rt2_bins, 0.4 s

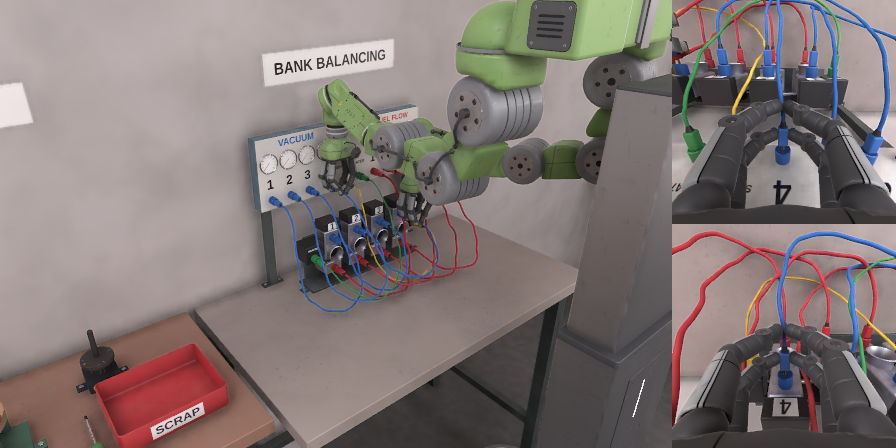R 535 -94 943, 0 0 -100, -1 100 0, 0, tips 19 -8 147, 18 8 148, -18 12 146, -18 -11 146. L 634 107 1058, 0 -1 -100, 1 100 -1, 0, tips 18 5 147, 18 -10 148, -18 -12 146, -18 11 146. Base. Camera -439 891 1590, 73 -52 -43, -59 -80 -3

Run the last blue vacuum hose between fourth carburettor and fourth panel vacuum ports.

0 129 128 128 128 128 128 255 128 128 128 128 128 128 128 128 128 128 128 128 129 128 127 129 128 128 255 128 128 128 128 128 128 128 128 128 128 128 128 128 128 128
